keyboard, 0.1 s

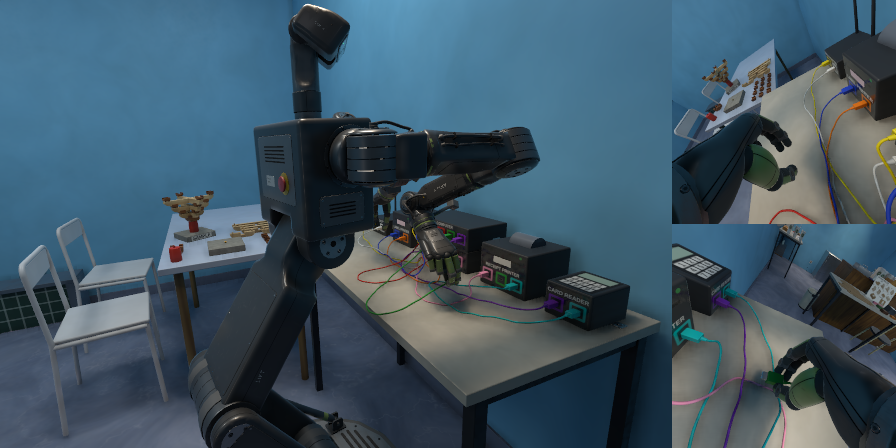R 276 372 862, 18 98 -3, 17 -6 -98, 10, tips 15 35 124, 24 60 125, 6 58 125, -11 43 56, -22 42 51. L 139 306 1206, 4 99 13, 56 8 -82, 28, tips 15 -25 124, 24 -68 126, 7 -68 125, -10 -40 67, -22 -39 60. Base. Camera 444, -1 24 97, 100 5 0

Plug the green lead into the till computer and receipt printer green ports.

R> d10 f3 w4 x10
